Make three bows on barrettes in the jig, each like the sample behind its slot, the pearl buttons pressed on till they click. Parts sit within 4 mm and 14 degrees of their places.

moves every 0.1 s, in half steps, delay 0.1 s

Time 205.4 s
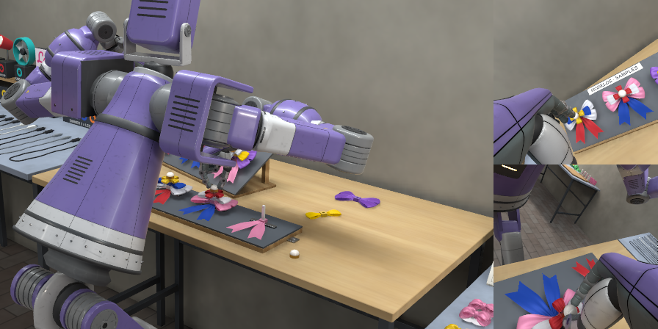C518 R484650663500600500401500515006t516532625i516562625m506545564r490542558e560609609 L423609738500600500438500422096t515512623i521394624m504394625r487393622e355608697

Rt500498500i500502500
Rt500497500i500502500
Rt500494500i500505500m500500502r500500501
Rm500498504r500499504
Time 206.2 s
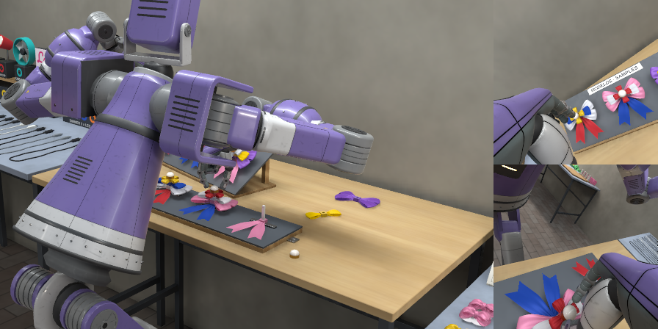C518 R484650663500600500401500515015t516525625i516568625m507543569r490540563e560609609 L423609738500600500438500422096t515512623i521394624m504394625r487393622e355608697

R500480500t499504500i500498500m500501503
Rt499506500i500496500
R500500500t500506500i500496500
Rt500505500i500495500
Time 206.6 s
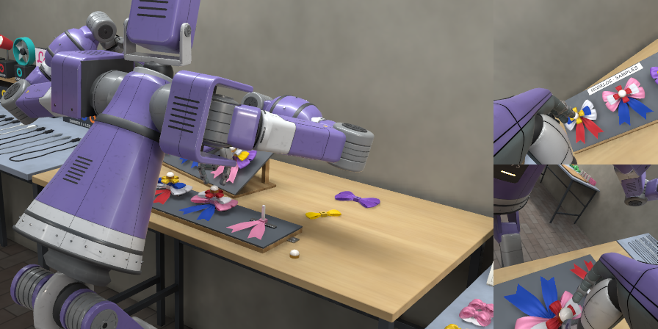C518 R485648663500600501401500515011t515529625i515567625m507544574r490540566e560607610 L423609738500600500438500422096t515512623i521394624m504394625r487393622e355608697

R498504501t500505500i500495500
R498508501t500505500i500495500
R500516500t500505500i500495500
R502520499i501495500e501502497
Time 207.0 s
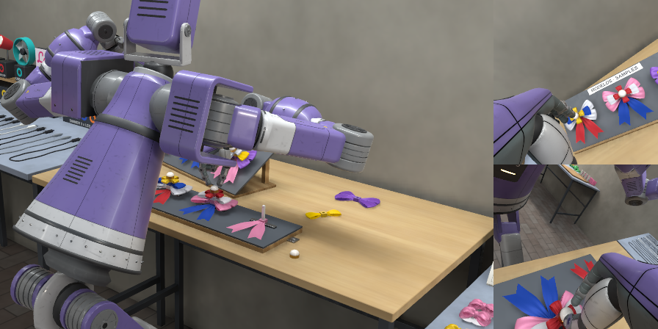C518 R484649663500600500401500515003t515535625i515561625m507544575r490540566e560609610 L423609738500600500438500422096t515512623i521394624m504394625r487393622e355608697

R501524497t501504499i501496499
R501526497t501507498i501493498m500500498r500500499
R501530497m500500497r500500498
Rt501507498
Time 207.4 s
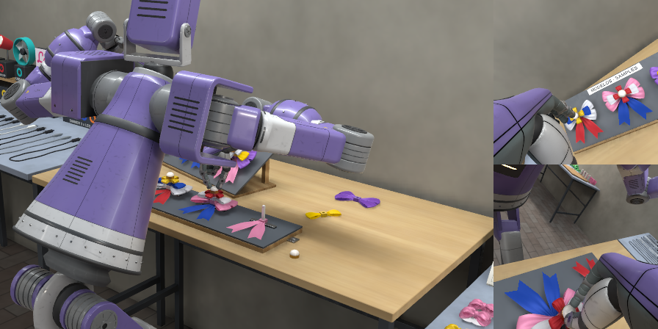C518 R484651663500600501401499515001t515536624i516560626m507544574r490540566e560608609 L423608737500600500438500422096t515512623i521394624m504394625r487393622e355609698

R500526496r500500498
R499514498
R498500501t501505499i501495498
R499492503t500502500i500498500r500500501
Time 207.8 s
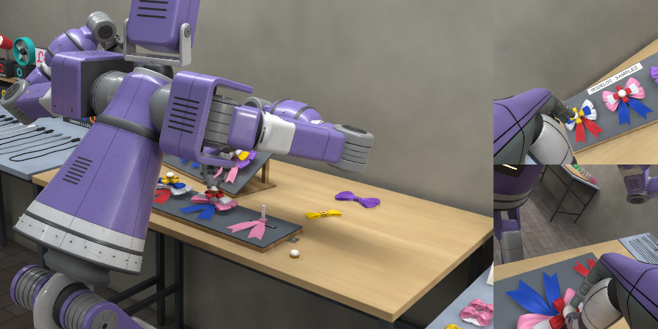C518 R484650663500600501401500515001t514536624i516559625m507544572r490540563e560608609 L423609738500600500438500422096t515512623i521394624m504394625r487393622e355609698

R500488500t500499500i500501500
R500488500t499498500i499503501
R500490500t500495500i499505500m500500501
Rt500495500m500500502r500500501
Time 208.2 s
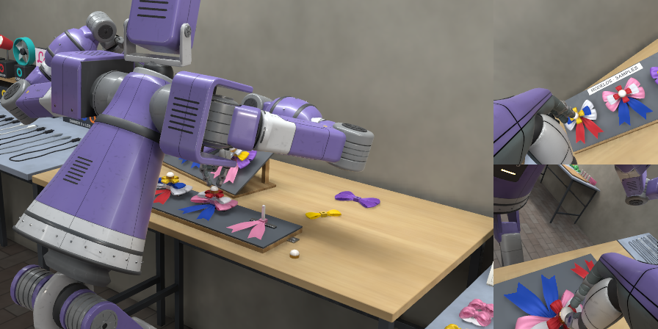C518 R484649663500600500401500515002t514535624i516560626m507544572r490540564e560607610 L423609738500600500438500422096t515512623i521394624m504394625r487393622e355609698

hold
Rt501498500r500500501
Rr500500501
R500498500t501497500i500503500
R503488501t500496500
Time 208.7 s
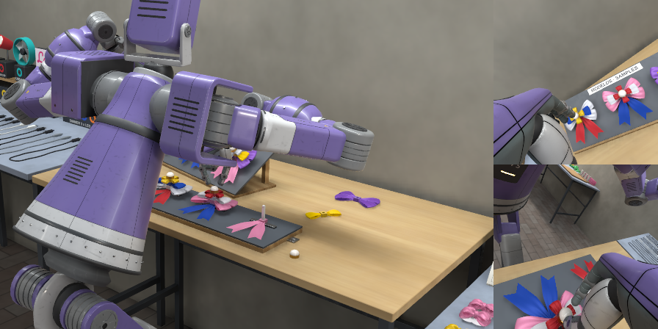C518 R484648663500600500401500515008t515531624i515563625m507544574r490540566e560607610 L423609738500600500438500422096t515512623i521394624m504394625r487393622e355609698

R508480502499504498500i500503500
R526486508499514498500
R548498513500526500500t500503500i500498500
R576508522501542502500t501509498i501491497r500500499
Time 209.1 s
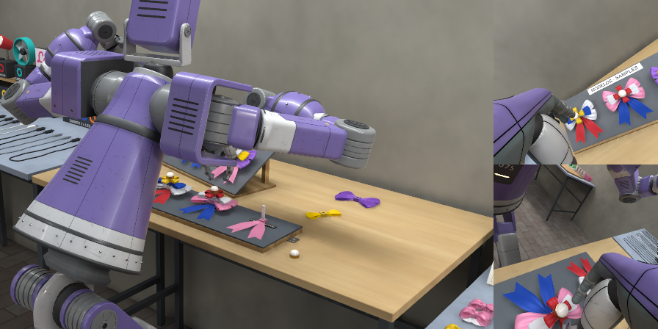C518 R488645664500600500402500522013t515527624i515566625m507544574r490540566e561605609 L423609738500600500438500422096t515512623i521394624m504394625r487393622e355609698

R598512527500554500500t501516496i502484495m500500499r500500498e515490428
R607516531500558500500t501510497i501490497r500500499e511486433
R611516534500560500500t500498501i500503501m499500500
R611516534500562500500t499488503i498513504m499500501r500500502
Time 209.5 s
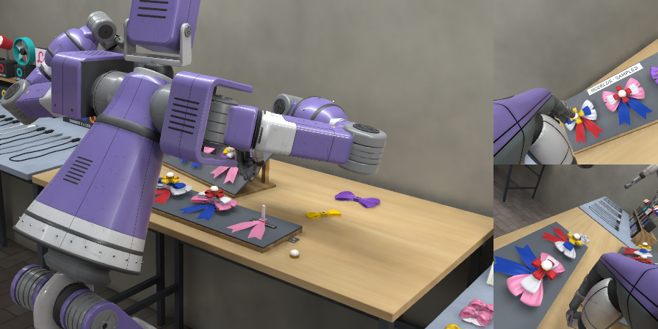C518 R509648670500600500418500558000t516540621i517553622m507544573r490540564e564603594 L423609738500600500438500422096t515512623i521394624m504394625r487393622e355609698

R613516533500564500500t499488503
R615516531499564498500r500500501
R613516533501564497500
R614516534502564499500
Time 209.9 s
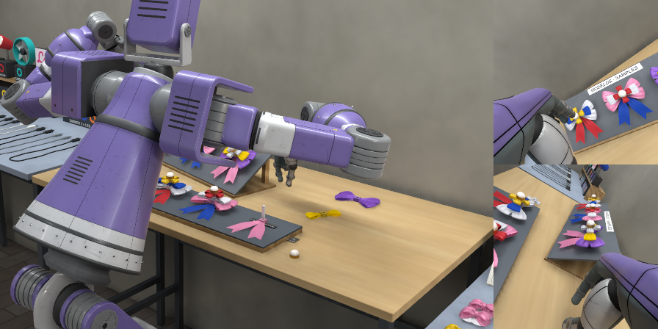C518 R533651677499600499453501588012t515528624i515565626m506544574r490540566e564603585 L423609738500600500438500422096t515512623i521394624m504394625r487393622e355609698

R615516536502564499500e501494502
R614516534501562497500e501498509
R614516534501562497500e500504519
R609518535500562500500e499508529
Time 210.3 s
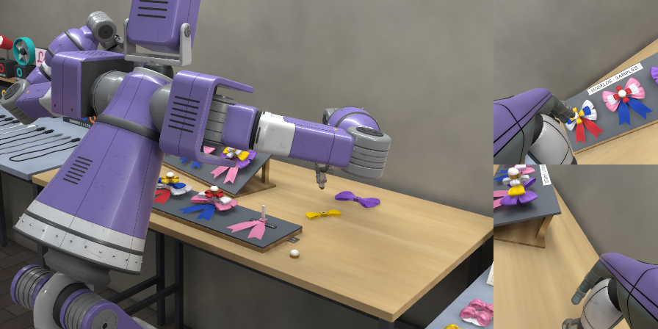C518 R558655684500600500498500600013t515527624i515565626m506544574r490540566e564603585 L423609738500600500438500422096t515512623i521394624m504394625r487393622e355609698

R609516535500562500500
R601514533501558497500
R584512527501548497500
R558508519501534497500
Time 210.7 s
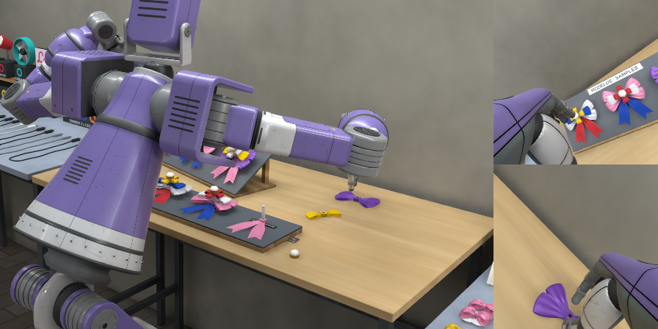C518 R582658691499600500544501590013t515527624i515565626m506544574r490540566e564605594 L423609738500600500438500422096t515512623i521394624m504394625r487393622e355608698

R536504513501522497500
R517502509
R505500504500502500500
hold
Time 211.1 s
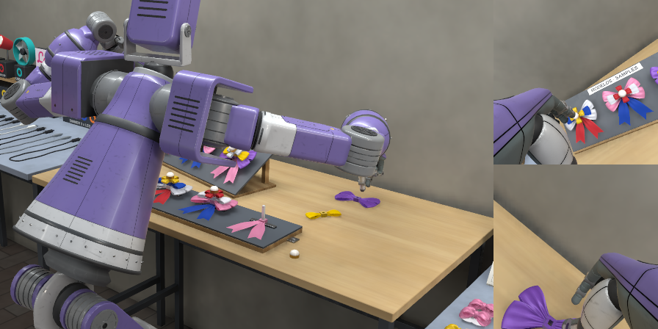C518 R588659692500600500553500585013t515527624i515565626m506544574r490540566e563606597 L423609738500600500438500422096t515512623i521394624m504394625r487393622e355608698

hold
R490508499500502500500
R482514497500506500500
R478520495500508500500
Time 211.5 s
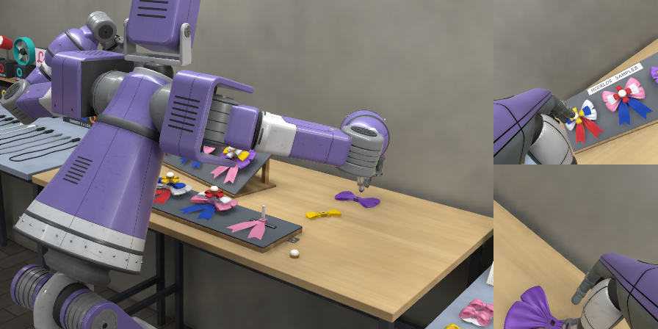C518 R586660692500600500553500584013t515527624i515565626m506544574r490540566e563606597 L423609738500600500438500422096t515512623i521394624m504394625r487393622e355608698

R480524493500508500500
R485526495
R492524498
R496520500
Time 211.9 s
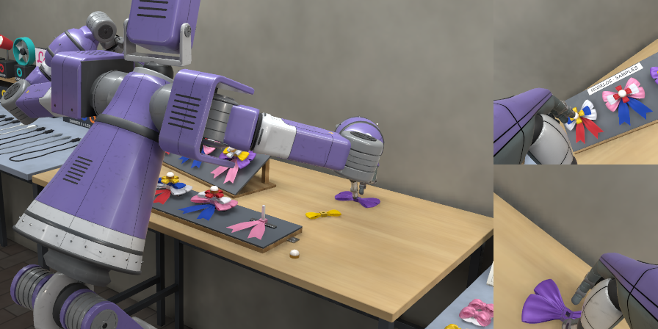C518 R583665691500600500557500582013t515527624i515565626m506544574r490540566e563608596 L423609738500600500438500422096t515512623i521394624m504394625r487393622e355609698

R498514501
R500506500
hold
hold
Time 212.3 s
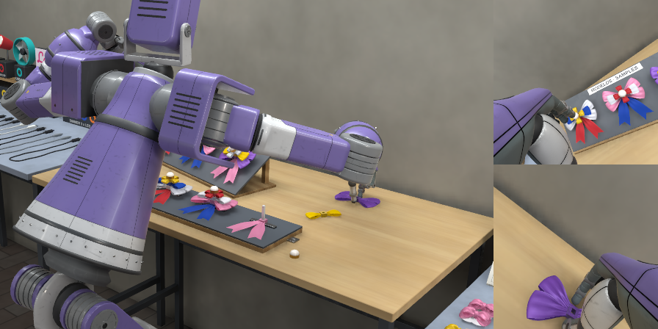C518 R582667691500600500557500582013t515527624i515565626m506544574r490540566e562610596 L423609738500600500438500422096t515512623i521394624m504394625r487393622e355609698

Rt500506500i500495500
hold
Ri500494500
Rt500505500i501494500
Rt500501499i500497499
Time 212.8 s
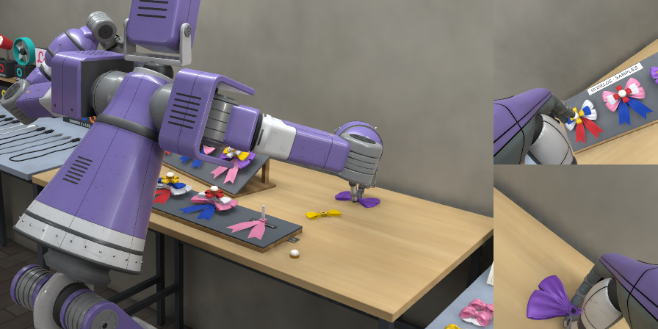C518 R582667691500600500557500582006t515532625i515561626m506544574r490540566e562610596 L423609738500600500438500422096t515512623i521394624m504394625r487393622e355609698

Rm500500499r500500499
R500502500
Ri500499500
Rm500499499r500500499
